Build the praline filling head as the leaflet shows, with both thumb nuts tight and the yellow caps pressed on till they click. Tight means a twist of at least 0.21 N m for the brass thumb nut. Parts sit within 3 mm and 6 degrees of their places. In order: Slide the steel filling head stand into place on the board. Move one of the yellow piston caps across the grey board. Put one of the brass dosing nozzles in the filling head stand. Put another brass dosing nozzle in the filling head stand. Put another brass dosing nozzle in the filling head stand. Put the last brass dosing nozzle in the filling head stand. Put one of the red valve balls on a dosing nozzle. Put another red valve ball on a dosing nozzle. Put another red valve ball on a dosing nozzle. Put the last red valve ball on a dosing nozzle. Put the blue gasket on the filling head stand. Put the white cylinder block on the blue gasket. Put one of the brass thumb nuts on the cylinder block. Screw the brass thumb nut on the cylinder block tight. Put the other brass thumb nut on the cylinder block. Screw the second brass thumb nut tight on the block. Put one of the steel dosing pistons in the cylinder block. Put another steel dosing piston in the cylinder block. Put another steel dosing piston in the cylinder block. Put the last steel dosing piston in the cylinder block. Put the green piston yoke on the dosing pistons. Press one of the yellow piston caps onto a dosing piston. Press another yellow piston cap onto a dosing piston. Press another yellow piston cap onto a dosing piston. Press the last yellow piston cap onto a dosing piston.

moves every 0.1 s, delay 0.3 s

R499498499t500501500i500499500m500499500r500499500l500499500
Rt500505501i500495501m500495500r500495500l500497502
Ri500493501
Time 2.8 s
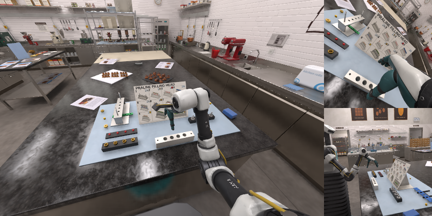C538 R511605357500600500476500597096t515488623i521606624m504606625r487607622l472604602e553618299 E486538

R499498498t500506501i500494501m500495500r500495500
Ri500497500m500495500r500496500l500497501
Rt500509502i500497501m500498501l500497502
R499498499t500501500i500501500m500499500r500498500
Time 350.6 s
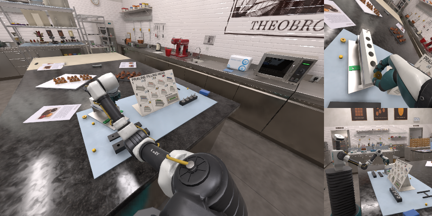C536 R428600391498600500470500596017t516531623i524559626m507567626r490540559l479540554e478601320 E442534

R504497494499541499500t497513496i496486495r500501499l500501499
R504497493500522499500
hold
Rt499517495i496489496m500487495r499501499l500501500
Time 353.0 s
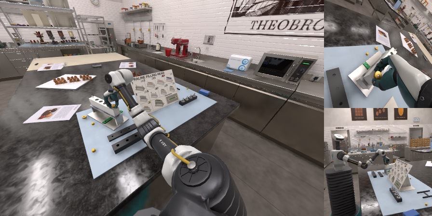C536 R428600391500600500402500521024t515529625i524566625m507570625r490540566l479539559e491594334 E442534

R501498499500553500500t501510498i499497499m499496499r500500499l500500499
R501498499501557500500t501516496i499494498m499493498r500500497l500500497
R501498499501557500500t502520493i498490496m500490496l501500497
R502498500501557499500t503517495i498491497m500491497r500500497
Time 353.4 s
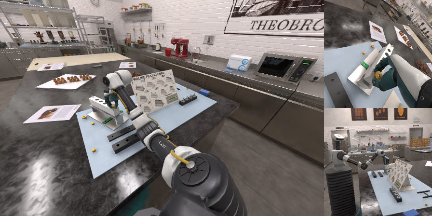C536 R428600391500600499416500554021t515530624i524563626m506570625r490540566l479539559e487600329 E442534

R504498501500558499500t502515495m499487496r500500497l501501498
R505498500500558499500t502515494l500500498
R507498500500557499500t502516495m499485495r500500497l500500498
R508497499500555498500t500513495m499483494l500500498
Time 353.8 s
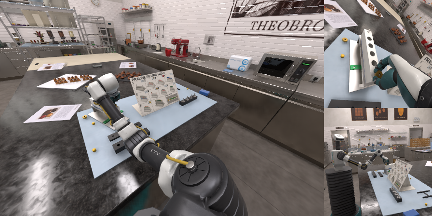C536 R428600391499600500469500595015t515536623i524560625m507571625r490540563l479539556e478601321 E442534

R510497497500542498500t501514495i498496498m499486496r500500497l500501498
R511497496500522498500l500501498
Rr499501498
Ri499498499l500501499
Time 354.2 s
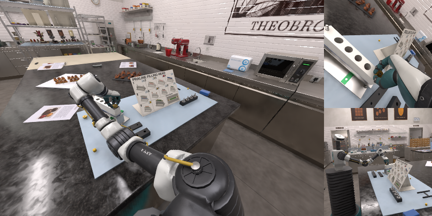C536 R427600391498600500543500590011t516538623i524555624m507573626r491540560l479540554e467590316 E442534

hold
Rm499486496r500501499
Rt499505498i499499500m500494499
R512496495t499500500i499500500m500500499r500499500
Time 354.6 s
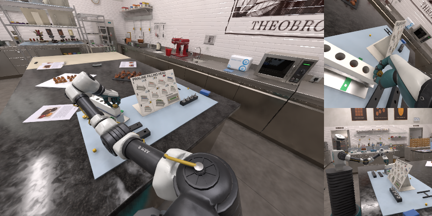C536 R428600391499600501558500582008t518540622i524554623m507573626r490541557l478541552e465586315 E442534

Rt499497500i500502500m500502500r500499501
Rt499495500i500504499m499503499
Rt498486501i499513501m499506499r500500502l501498502
Rt497485502i498517502l500499503
R506499497t497488501i497511500m499500499r500501505l500499503
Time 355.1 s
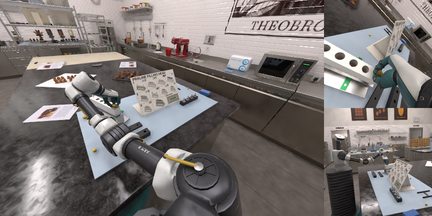C536 R428600391499600501558500582013t519538622i525556623m508577627r490541557l478542551e465586315 E442534

Rt498492501i498508500m500497500r500500504l501498503
R496495500i499502500m500494500l501499505
R498486501m500495500r500500502
R507479508500501502500r500500502
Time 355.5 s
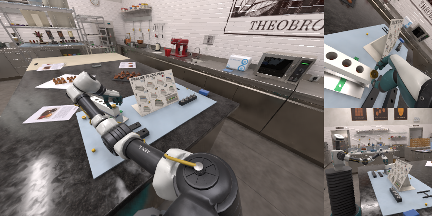C536 R429599391500600501559500581038t516524624i524573625m506581625r490541560l478540554e462586317 E442534

R519479516501503503500r500500502
R532489524500505504500r500500502
R539502527499506504500
R544512528498507504500
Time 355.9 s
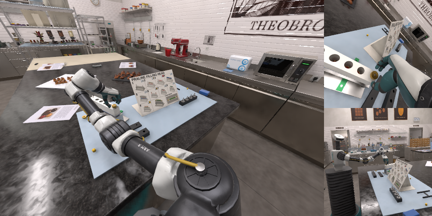C536 R429596393499600500559500580041t515519625i523575625m506575625r490541564l479539559e463582318 E442534

R545516526499507504500
R547517523499508503500
R548517521499508502500
R548516519499508502500
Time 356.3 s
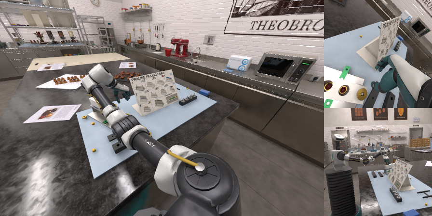C536 R445597405493600499566505575041t515519625i523575625m506575625r490541566l479539559e473584328 E442534

R549515518499507502500
R550514516500507502500
R551512514500508501500
R552511512500508500500
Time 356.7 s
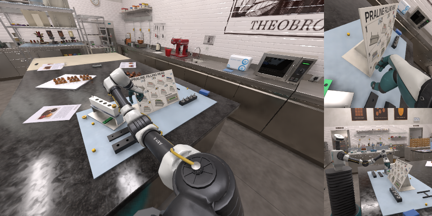C536 R461603413490600499573508568041t515519625i523575625m506575625r490541566l479539559e484588333 E442534

R552509510501507500500
R553507509501507500500
R555504508501507499500
R555502506501507499500
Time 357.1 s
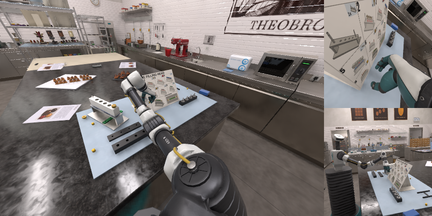C536 R484610420488599499580510559041t515519625i523575625m506575625r490541566l479539559e503594339 E442534

R555500503501507498500
R554499501501507497500
R554499499500507495500
R547505495499506494500
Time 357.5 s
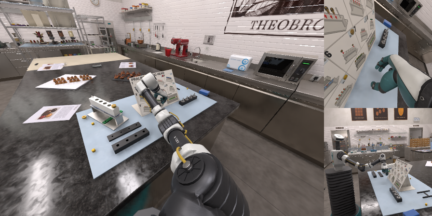C536 R505613423489599502586508551041t515519625i523575625m506575625r490541566l479539559e522594341 E442534

R538512492498506494500
R526517491498505495500
R515518492498504497500
R507513494498502498500
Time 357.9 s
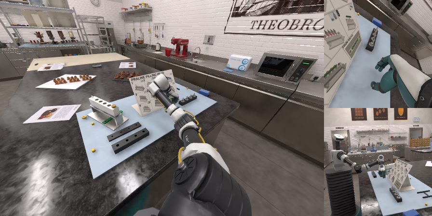C536 R523613424495600503590503544041t515519625i523575625m506575625r490541566l479539559e535591341 E442534

hold
hold
hold
hold
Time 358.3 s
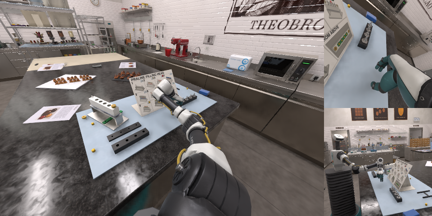C536 R531621421500600500592500539041t515519625i523575625m506575625r490541566l479539559e542592339 E442534

B500501500
B500505499
B501511497
B501519495
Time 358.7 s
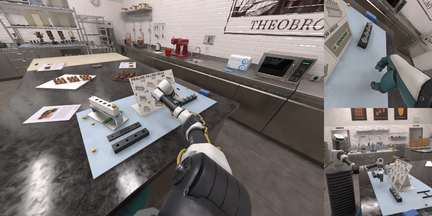C536 R531621421500600500592500539041t515519625i523575625m506575625r490541566l479539559e542592339 E442534

B501527493
R499497496 B502535491
B502541489
B503547487
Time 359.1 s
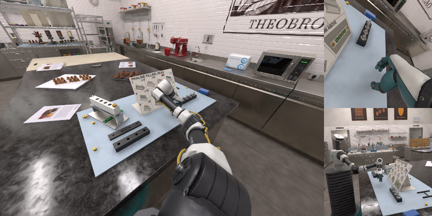C536 R531621420500600499592500539041t515519625i523575625m506575625r490541566l479539559e542592338 E442534

B503553486
B504558485
B503562484
B504567482
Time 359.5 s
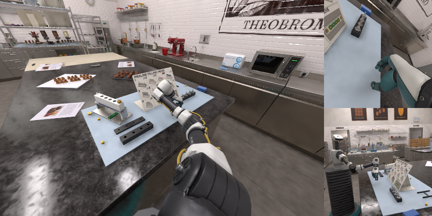C536 R531621420500600500592500539041t515519625i523575625m506575625r490541566l479539559e542592339 E442534

B504570481
B505574481
B505575481
B505577480
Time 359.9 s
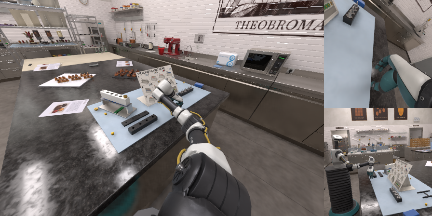C536 R531621421500600500592500539041t515519625i523575625m506575625r490541566l479539559e542592339 E442534

B504576480
B504576480
B505575480
B505572481
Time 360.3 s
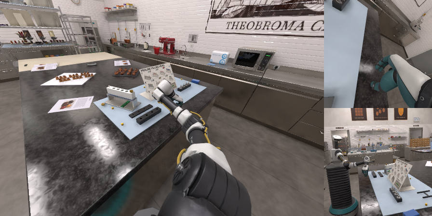C536 R531621421501600500592500539041t515519625i523575625m506575625r490541566l479539559e544592343 E442534

B504570482
B504567482
B504562483
B503558485
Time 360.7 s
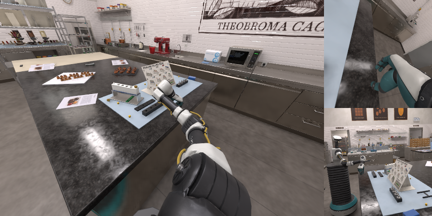C536 R531621421500600500592500539041t515519625i523575625m506575625r490541566l479539559e543592343 E442534

B503553487
B502546488
B502540489
B502532491
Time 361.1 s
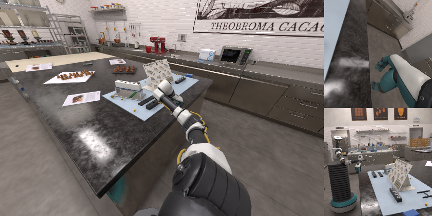C536 R532621422501600500592500539041t515519625i523575625m506575625r490541566l479539559e542592340 E442534

B502526493
B501518495
B500511498
B501505499
